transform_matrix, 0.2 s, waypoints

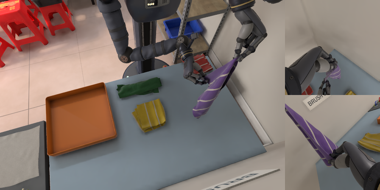R 513 113 180, 74 59 -31, 62 -78 0, 0, tips 16 39 125, 25 49 125, 5 49 126, -10 43 56, -22 42 51. L 578 116 425, 42 -42 -80, -51 -84 17, 0, tips 16 -42 126, 25 -50 126, 7 -47 126, -10 -43 56, -22 -42 51. Base. Camera 829 -262 847, -44 10 -89, 28 96 -3
right matrix: 0.242 0.623 0.744 0.513 0.191 -0.782 0.593 0.113 0.951 -0.002 -0.308 0.180; gripper: 0.000; thumb: 0.016 0.039 0.125; index: 0.025 0.049 0.125; middle: 0.005 0.049 0.126; ring: -0.010 0.043 0.056; little: -0.022 0.042 0.051
left matrix: 0.746 -0.514 0.425 0.578 -0.341 -0.841 -0.419 0.116 0.573 0.168 -0.802 0.425; gripper: 0.000; thumb: 0.016 -0.042 0.126; index: 0.025 -0.050 0.126; middle: 0.007 -0.047 0.126; ring: -0.010 -0.043 0.056; little: -0.022 -0.042 0.051
base: 0.000 0.000 0.000

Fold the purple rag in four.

right matrix: 0.250 0.671 0.698 0.509 0.241 -0.741 0.627 0.099 0.938 0.011 -0.348 0.180; thumb: 0.017 0.057 0.119; index: 0.022 0.040 0.122; middle: 0.005 0.040 0.122; ring: -0.010 0.042 0.056; little: -0.022 0.042 0.052
left matrix: 0.718 -0.555 0.421 0.574 -0.391 -0.821 -0.416 0.123 0.576 0.134 -0.806 0.421; thumb: 0.016 -0.060 0.119; index: 0.021 -0.040 0.122; middle: 0.005 -0.039 0.121; ring: -0.010 -0.043 0.055; little: -0.021 -0.042 0.051
